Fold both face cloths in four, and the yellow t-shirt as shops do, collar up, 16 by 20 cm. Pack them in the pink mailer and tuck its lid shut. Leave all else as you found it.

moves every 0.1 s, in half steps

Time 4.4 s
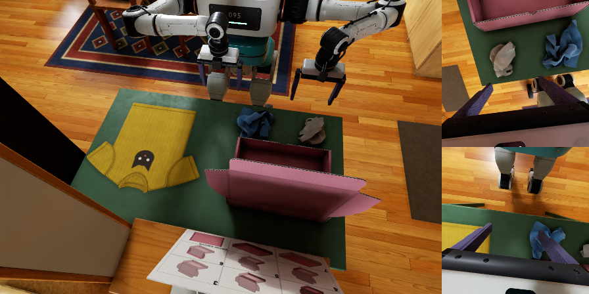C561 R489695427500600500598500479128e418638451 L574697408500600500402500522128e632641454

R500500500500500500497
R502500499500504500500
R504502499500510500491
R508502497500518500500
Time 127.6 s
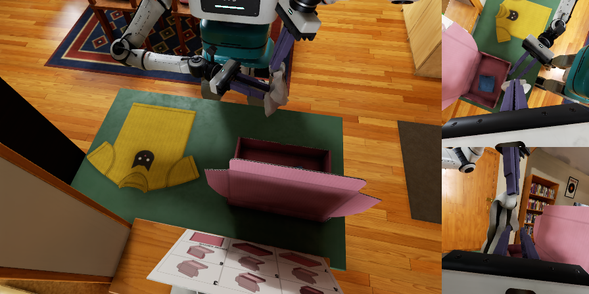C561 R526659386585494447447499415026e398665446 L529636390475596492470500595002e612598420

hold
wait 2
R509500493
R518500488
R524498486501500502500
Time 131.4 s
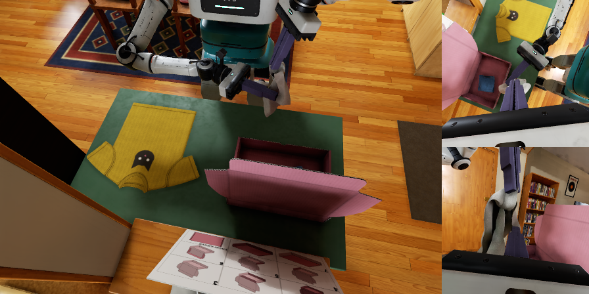C561 R534659382584495446446500416000e405664440 L529636390475596492470500595002e612598420

hold
hold
hold
R497500502500500500510 L500500500500496500500
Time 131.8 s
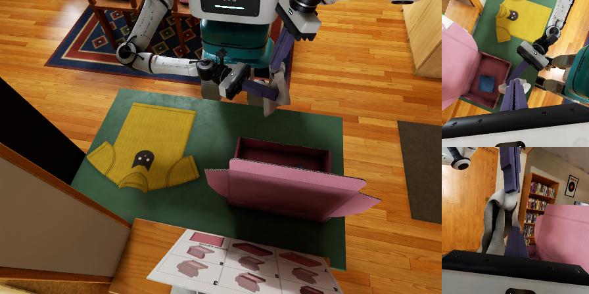C561 R534659382584495446446500416000e405664440 L529636390475596492470500595002e612598420

R494500505500500500513 L499500498500492500500
R488500507 L499500498500486500500
R482500509500500500521 L500500500502482499500
R479500512 L500500500502480499500
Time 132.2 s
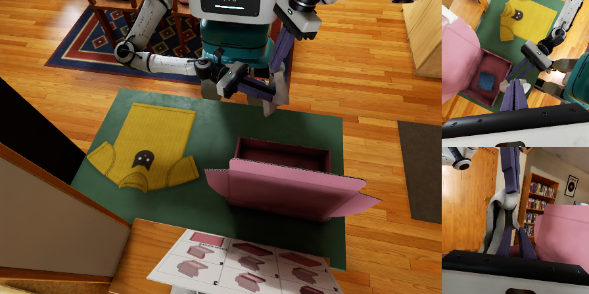C561 R531659383584495446446500416021e403664441 L529636390476597490461500592002e612597420

R482500512498498501509 L499500498500480500500
R482502512 L499500498500480500500
R482500512500500500507 L500500500500480500500
R482500509 L500500500500482500500
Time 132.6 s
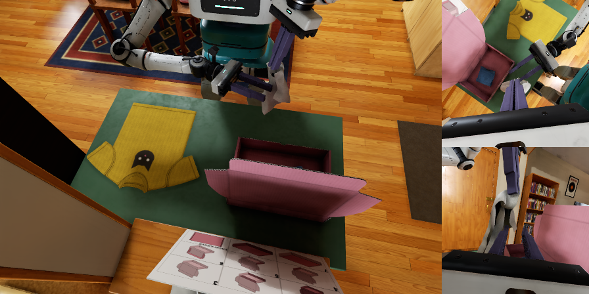C561 R527659386584495447446500416037e398664445 L529636390478597486447500585002e611596420

R485500510500500500503 L500498500500484500500
R489502506 L500500500500488500500
R492500503 L500500500502492499500
hold
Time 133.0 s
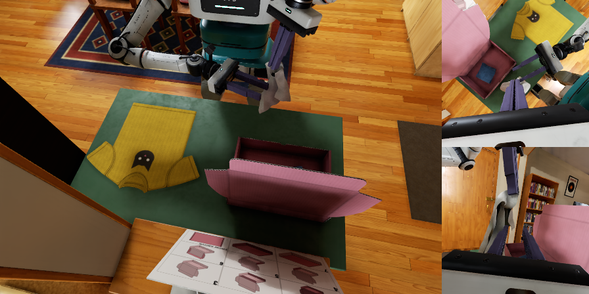C561 R524659387584495447446500416040e396664447 L529635390479597485439500580002e611595421

L500500500500498500500
hold
hold
hold
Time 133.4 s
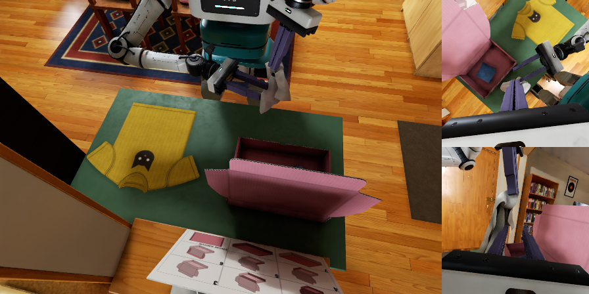C561 R524659387584495447446500416040e396664447 L529635390479597485439500579002e611595421

hold
hold
hold
hold
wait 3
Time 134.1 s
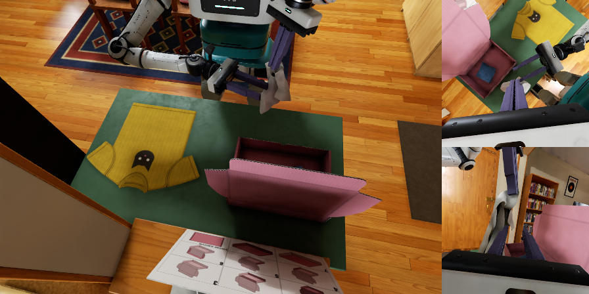C561 R524659387584495447446500416040e396664447 L529635390479597485439500579002e611595421

R506502501
R514504502
R523506500
R529508498
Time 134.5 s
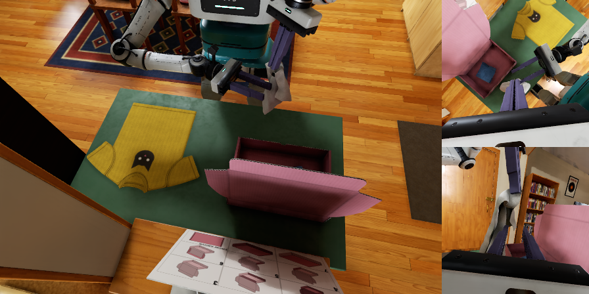C561 R528660387584495447447500415040e398665445 L529635390479597485439500579002e611595421

R532506495
R532502492
R530500489
R527500486
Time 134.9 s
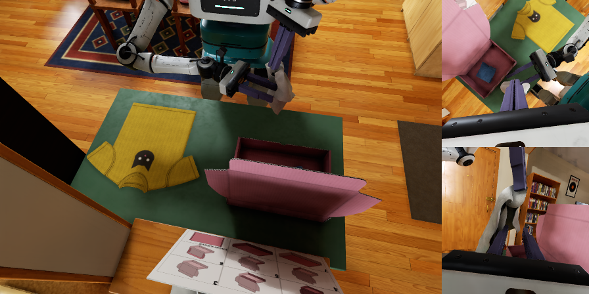C561 R535660385584495447447500415040e404666441 L529635390479597485439500579002e611595421

R525498483
R522498483
R514498486
R508498491
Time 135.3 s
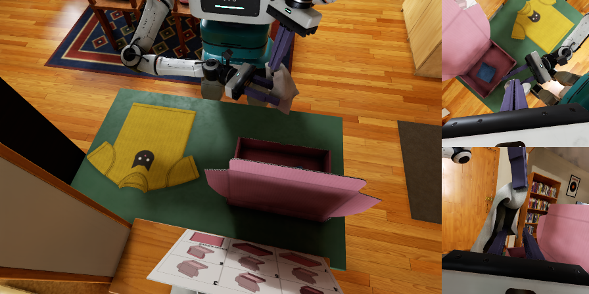C561 R539660382584495447446500416040e409665438 L529635390479597485439500579002e611595421

R503498495
hold
hold
hold
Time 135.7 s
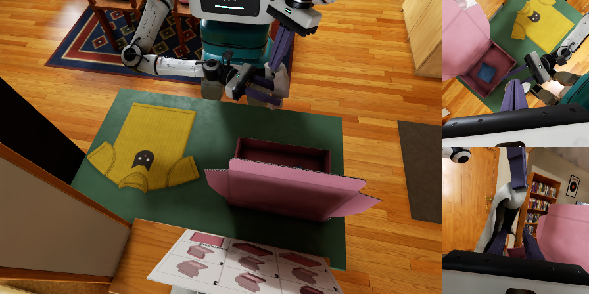C561 R539660382584495447446500416040e410665437 L529635390479597485439500579002e611595421

hold
hold
hold
R500500500500500500487
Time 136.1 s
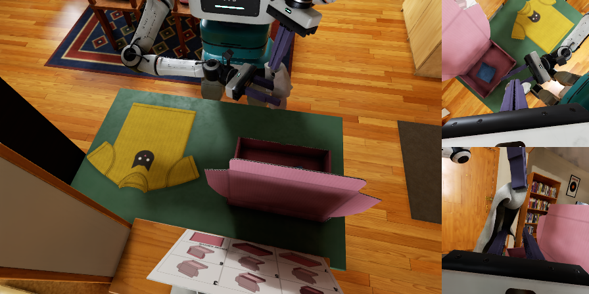C561 R539660382584495447446500416040e410665437 L529635390479597485439500579002e611595421

hold
hold
hold
hold
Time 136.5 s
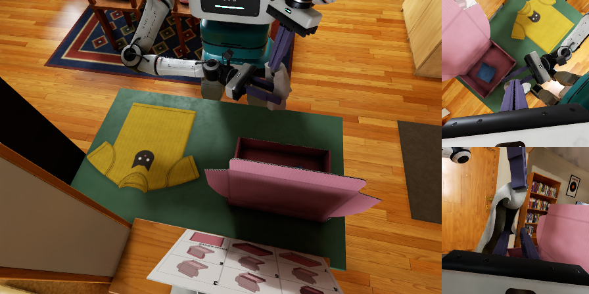C561 R539660382584495447446500416027e410665437 L529635390479597485439500579002e611595421

hold
R500500500502500499487
hold
R500500500500500500500
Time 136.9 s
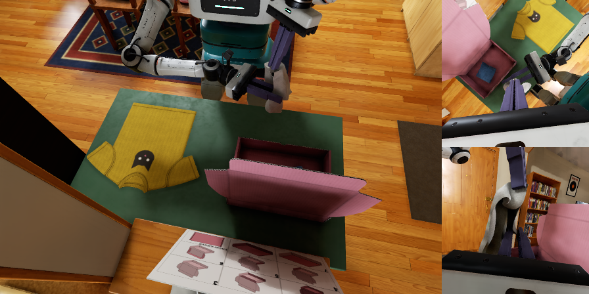C561 R539660382584495446446501416014e410665437 L529635390479597485439500579002e611595421

hold
R500500500500500500493
R500500500500500500493
R500500500500500500495
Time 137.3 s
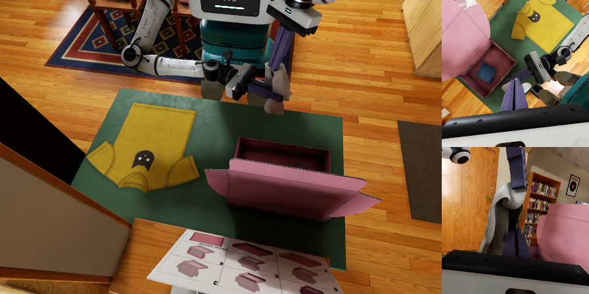C561 R539660382584495446446500416002e410665437 L529635390479597485439500579002e611595421

hold
hold
hold
hold
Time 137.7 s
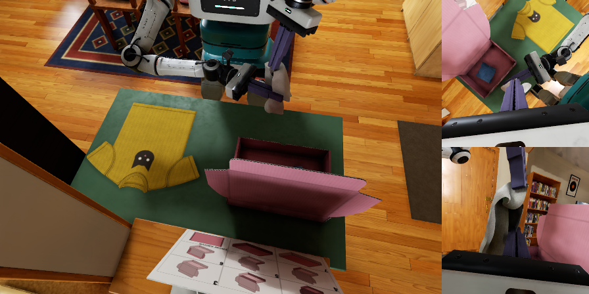C561 R539660382584495446446500416002e410665437 L529635390479597485439500579002e611595421

hold
hold
hold
hold
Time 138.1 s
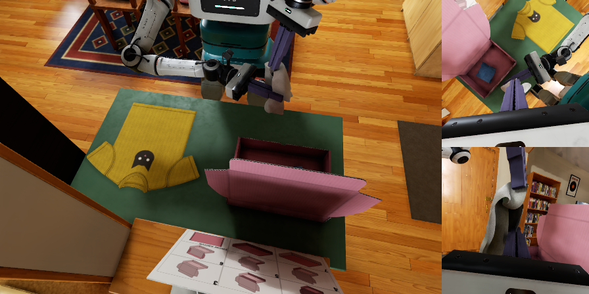C561 R539660382584495446446500416002e410665437 L529635390479597485439500579002e611595421

hold
hold
hold
hold
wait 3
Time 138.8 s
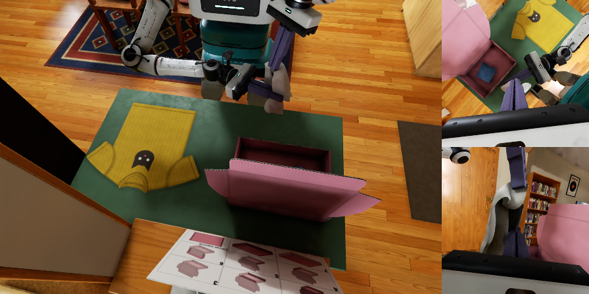C561 R539660382584495446446500416002e410665437 L529635390479597485439500579002e611595421

L503502498498504501509
L506502498497510502500
L510504497497516505500
L515506496496520508500
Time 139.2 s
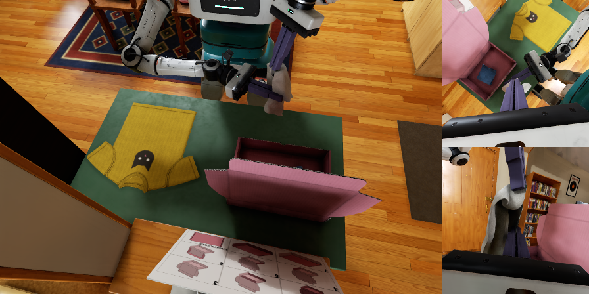C561 R539660382584495447446500416002e410665437 L530636390476596484445500583003e613597421

L516506495496522508509e529524518
L516506495496522508500
R500500500 L513504494495522507500
L512506496497520505500
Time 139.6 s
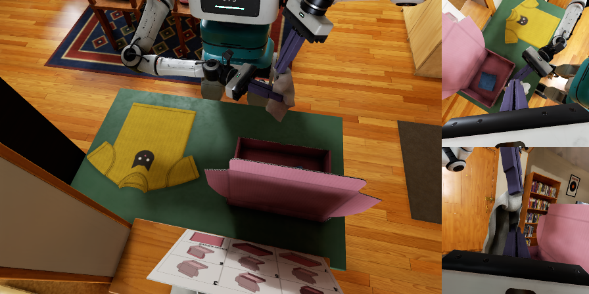C561 R539660382584495446446500416002e410665437 L533637388468594486460500591003e619603425

L509504498498514504500
L506502498498508504500
hold
hold
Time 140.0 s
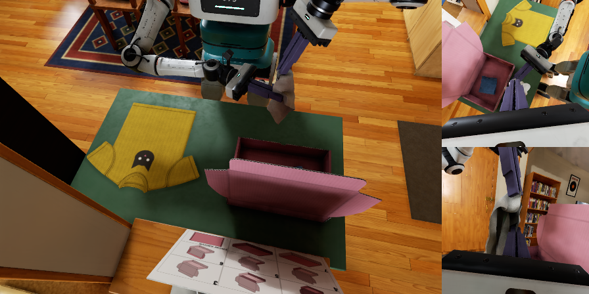C561 R539660381584495446446500416002e410665437 L535638388465593487466500594003e621605426

hold
hold
hold
hold
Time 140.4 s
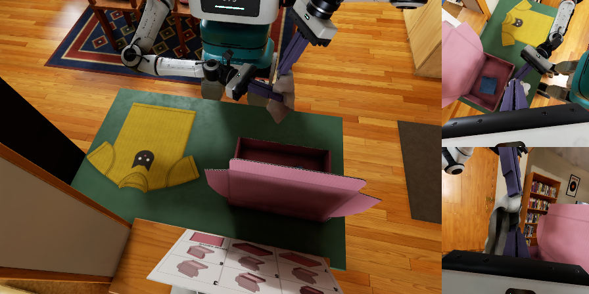C561 R539660381584495446446500416002e410665437 L535638388465593487466500594003e621605426

hold
hold
hold
hold
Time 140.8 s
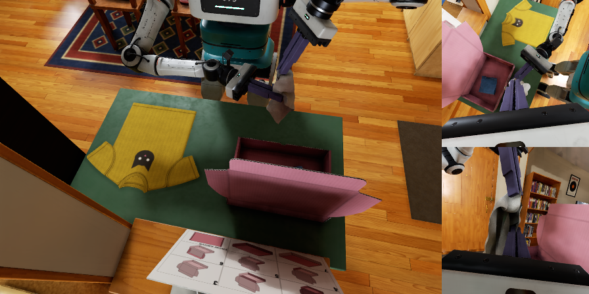C561 R539660382584495446446500416002e410665437 L535638388465593487466500594003e621605426

hold
hold
hold
R496498501501498504500 L503502500498504501500
R489498506503496508500 L504502499500508503500
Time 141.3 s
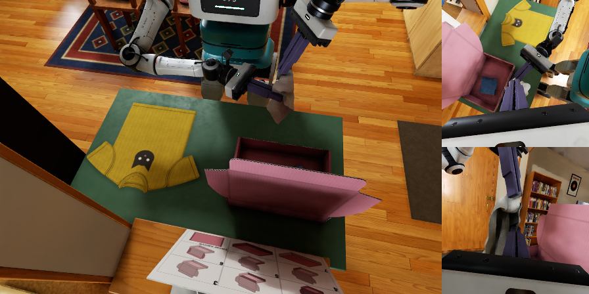C561 R539660382585497447447500415002e409664437 L535638388464592487468501595003e621606426

R482496509507494512500 L508504497499510506500
R476494509510494515500 L509506495499514508500
R475492510509492518500 L510506497499516511500
R473492511511492520500 L510506497497516510500
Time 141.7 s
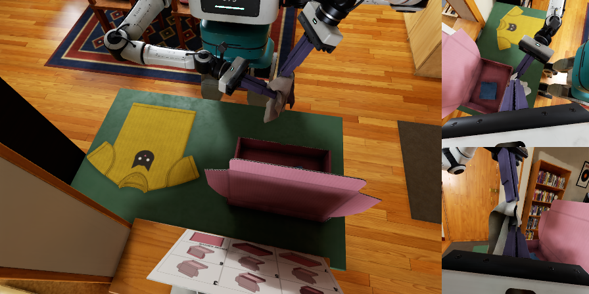C561 R533658384587510452452499413002e403646433 L537639387457590491479499598003e624610428

R473492511511492520500 L510508497497516510500
R473492511509492518500 L510508497497518510500
R473492508509492518500 L509508495497516510500
R475490510511490520500 L506508498499516508500
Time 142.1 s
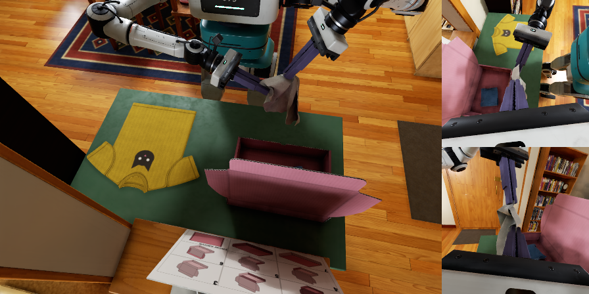C561 R527656386587525458457500410002e399624434 L539641386449586495491500600003e627614431

R475490510511490520500 L507508499499516508500
R475490507508492519500 L506508498500514510500
R476490509506492521500 L506508498500514510500
R476488509508494519500 L506508498499514508500
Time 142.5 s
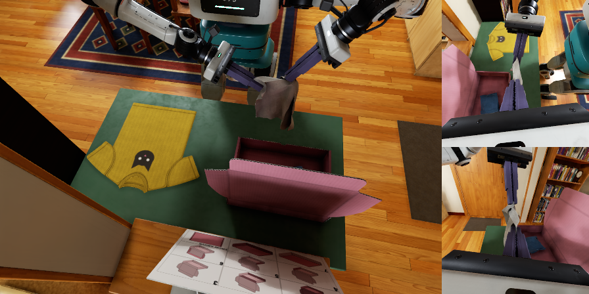C561 R522654388585540465463499407002e401601439 L540643386443582502503500600003e629617432

R475488507508494519500 L507508499499514508500
R475488507508492519500 L507510499502514509500
R475488507509492521500 L504510499502514509497
R477488506506492521500 L503510498502512509500
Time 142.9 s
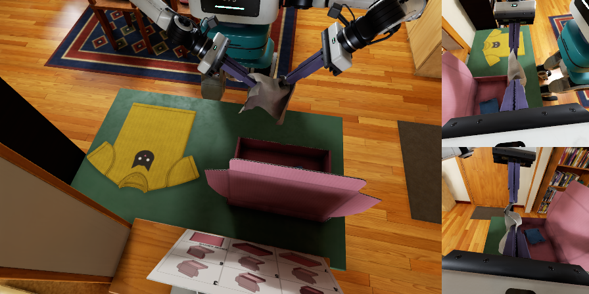C561 R516651390579554473468500405002e408582447 L541645386438578509514500599002e629619433

R479490506505492519500 L504508499501512507500
R482490506505494516500 L503508500501512507509
R485492504504496512500 L500506500499508506500
R490496503503498508500e523478513 L502504499500504503500
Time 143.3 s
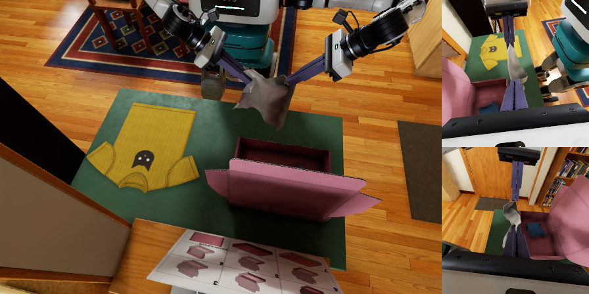C561 R513649391574563478472500404002e415572453 L542647386435575513521500598002e629620433

R496498501501498504500
L500502500501502502500
hold
L498500501
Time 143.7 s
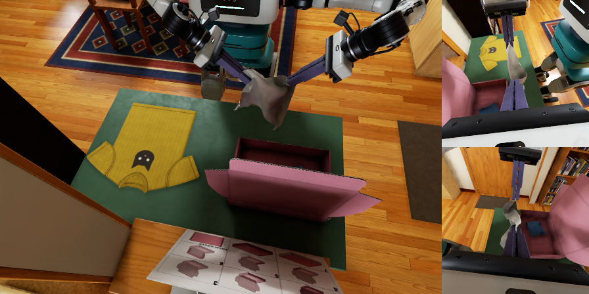C561 R512649391573564478472499404002e417571454 L542647386435574515522500598002e629621432

hold
hold
hold
hold
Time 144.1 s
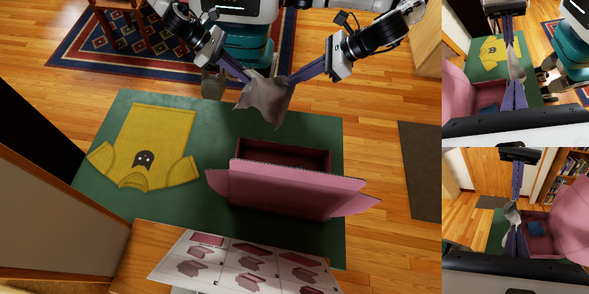C561 R512649391573564478472499404002e417571453 L542647386435574514522500598002e629621432

hold
hold
hold
hold
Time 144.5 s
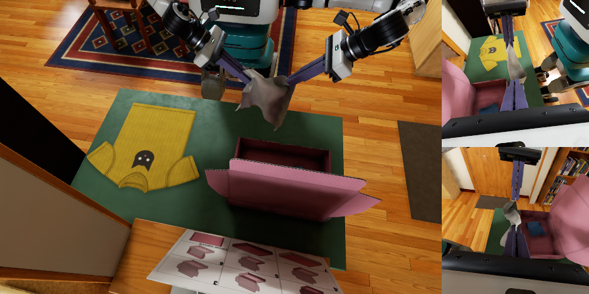C561 R512649391574564478472500404002e417571453 L542647386435574514522500598002e629621433

hold
hold
hold
hold
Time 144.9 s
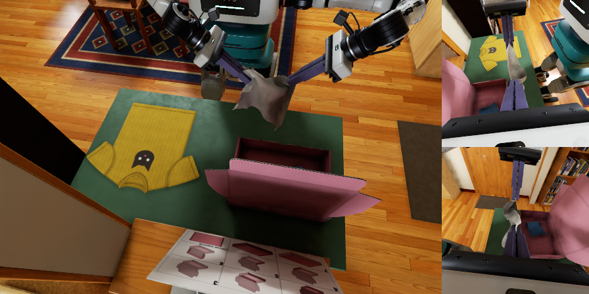C561 R512649391574564478472500404002e417571453 L542647386435574514522500598002e629621433

hold
hold
hold
hold
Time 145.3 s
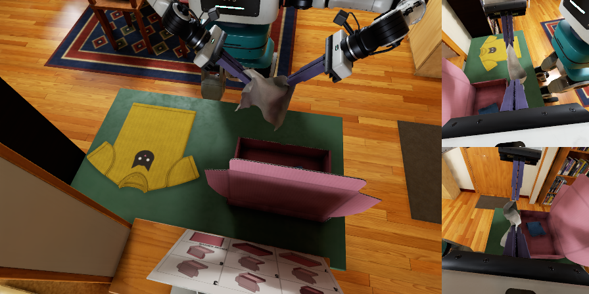C561 R512649391574564478472500404002e417571453 L542647386435574514522500598002e629621433

hold
hold
hold
hold
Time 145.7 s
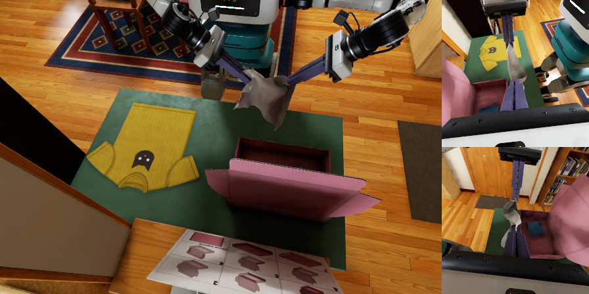C561 R512649391574564478472499404002e417571453 L542647386435574514522500598002e629621433

hold
hold
hold
hold
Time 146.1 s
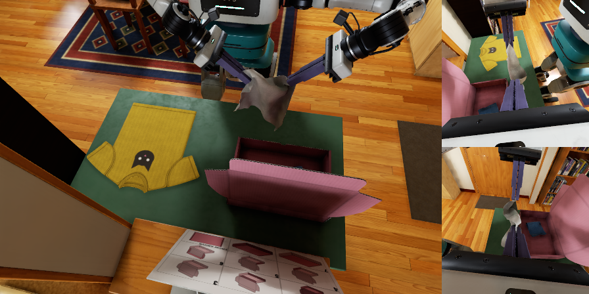C561 R512649391574564478472499404002e417571453 L542647386435574514522500598002e629621433

hold
hold
hold
hold
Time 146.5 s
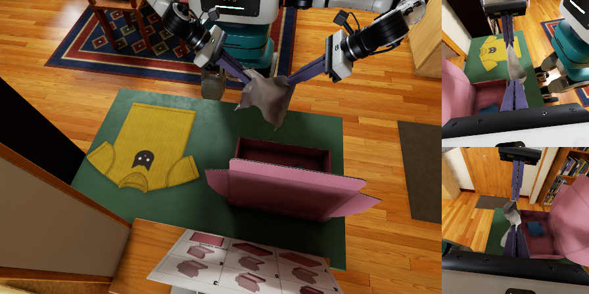C561 R512649391574564478472499404002e417571453 L542647386435574514522500598002e629621433

hold
hold
hold
hold
R494500502502500503500 L500502500500500500490
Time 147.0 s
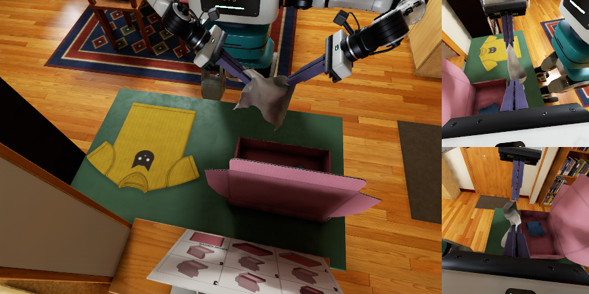C561 R512649391574564478472499404002e417571453 L542647386435574514522500598002e629621433

R490502503503498508500
R484504505504498515500 L500506500
R475506507505498519500 L498508501
R473506508505496522500e528480516 L498510501
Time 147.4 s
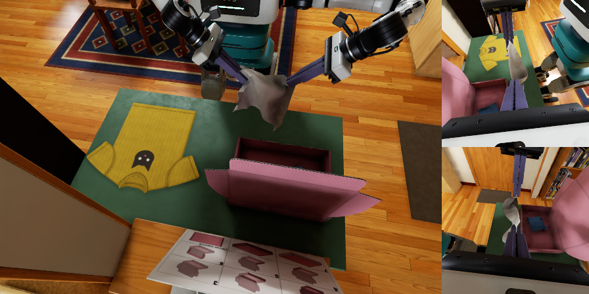C561 R509650392567572481473500404002e422566457 L542648386435574515522500598002e629621433

R473506508506496523500e523486510 L497510500
R472508507507498522500e522490508 L494510499500500503500
R472510507507498522500e519492505 L496510501
R475510507507496522500e518494501 L498510501
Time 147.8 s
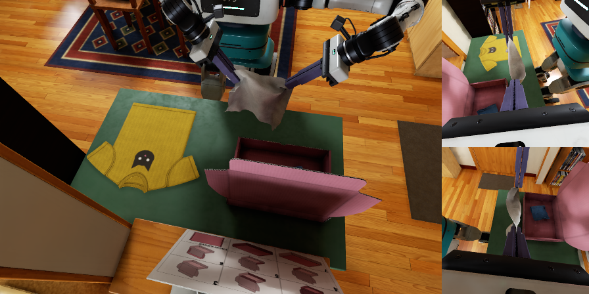C561 R503652394556581486475500403002e426564458 L541650386434574514522500598002e630622433

R475508507505496522500e517494499 L497510500
R473510508505498522500e514496499 L496512501501500502500
R473512508505498522500e515498496 L494514502
R475514507506498523500e516500495 L496514501500500503500
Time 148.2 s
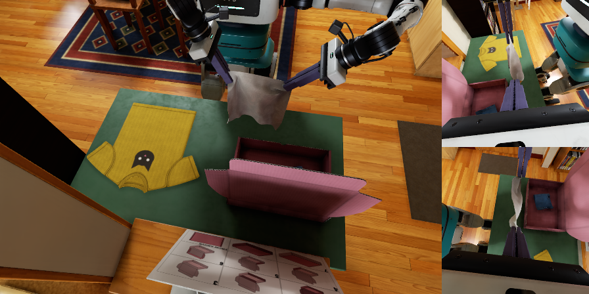C561 R497654395540591491477500403002e430563458 L540653386433573515522500598002e630622433

R475514507506498523500e517502492 L496512501
R474514506505500522500e514504492 L496514501501500502500
R475516507505500522500e513504490 L494514502501500502500
R477518506505498519500e514504489 L494514502500500503500
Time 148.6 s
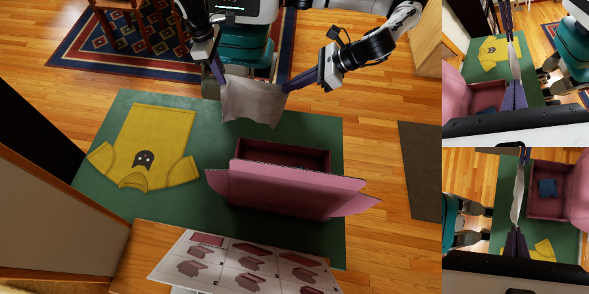C561 R491657397524597494477500403002e433564456 L539656386432572515521500598002e630623434

R478514505504498518500e515504490 L496512501500500503500
R484510505503498513500e509504493 L497508500
R491508505502500509500e504504492 L497504500
R496504501
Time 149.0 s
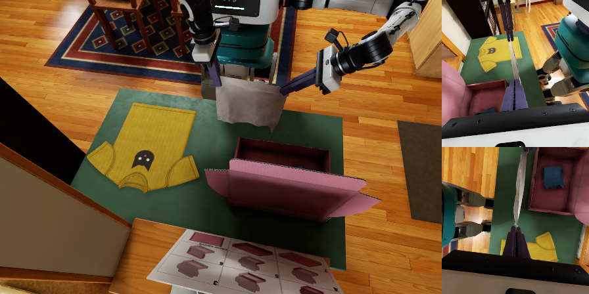C561 R488660398514599497478500402002e435565454 L538658387431571515521500598002e631624434

R499500498501500502500 L500502500
hold
hold
hold
